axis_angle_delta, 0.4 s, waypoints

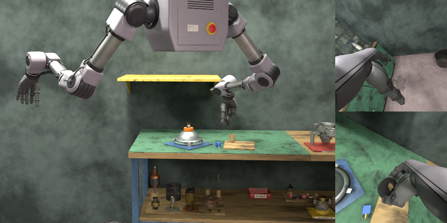R 362 -531 130, -4 19 -98, 60 -78 -18, 50, tips 15 12 125, 23 77 125, 5 77 125, -12 42 56, -28 39 51. L 592 424 273, 0 0 -100, -100 0 0, 96, tips 15 12 123, 26 -105 124, 5 -106 125, -16 -106 122, -40 -102 103. Base. Camera -1390 1046 530, 81 -56 -15, -57 -82 0

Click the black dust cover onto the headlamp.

right position: 5.8 9.8 2.8; rotation: -0.46 -0.14 0.88 12.0; gripper: 3.5; thumb: 0.5 4.1 -1.1; index: -0.2 -2.4 -0.6; middle: 0.0 -2.1 -0.6; ring: 0.0 0.1 0.0; little: 0.0 0.1 0.0
left position: 0.0 0.0 0.0
base: 0.0 0.0 0.0
